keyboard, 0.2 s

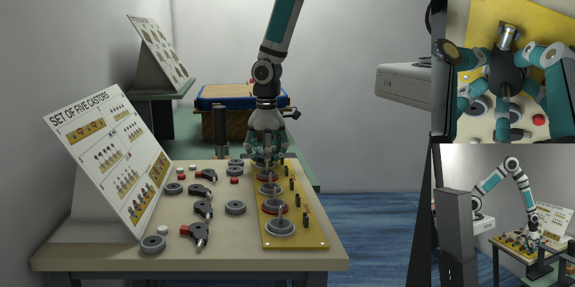R 139 361 971, 0 100 0, -62 0 -79, 48, tips 0 -33 146, 29 -9 146, 18 24 145, -19 26 146, -24 -8 143. Base. Camera 399, -1 31 95, 100 4 0

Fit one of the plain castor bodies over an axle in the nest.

> f1 thumb 0 -5 2 index 6 2 2 middle 3 3 1 ring -4 4 2 little -2 -1 1
